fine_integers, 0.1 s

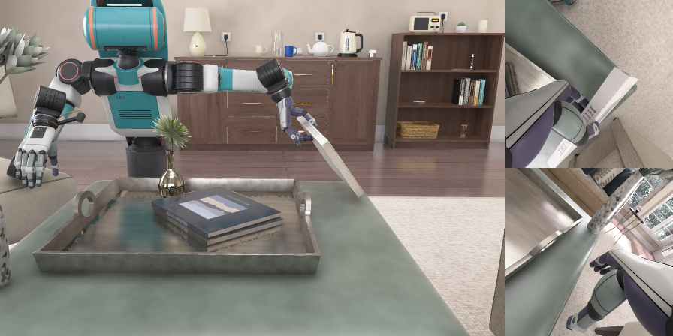R 575 -131 577, 0 0 -100, 100 0 0, 93, tips 15 -10 122, 21 103 119, 4 105 123, -13 105 119, -28 102 98. L 335 604 663, 14 90 -42, 6 42 91, 22, tips 16 -32 121, 21 -71 123, 3 -68 125, -13 -64 120, -28 -96 102. Camera 1733 436 912, -97 -1 -26, -1 100 0
57506,-13086,57703,22171,22253,-68,9310,1486,-975,12203,2126,10340,11906,396,10508,12290,-1254,10538,11946,-2830,10152,9841,33463,60350,66313,1966,25689,16391,2246,1618,-3223,12109,2059,-7113,12297,284,-6825,12477,-1266,-6358,11968,-2841,-9566,10158

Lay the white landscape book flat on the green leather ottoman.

57511,-13138,57626,22174,22287,-47,9310,1481,-970,12204,2128,10337,11907,393,10506,12291,-1256,10535,11947,-2832,10150,9842,31320,60919,63155,2334,25383,16562,624,1618,-5523,11009,2060,-6013,12106,484,-4625,11477,-1234,-6097,11852,-2831,-9524,10219
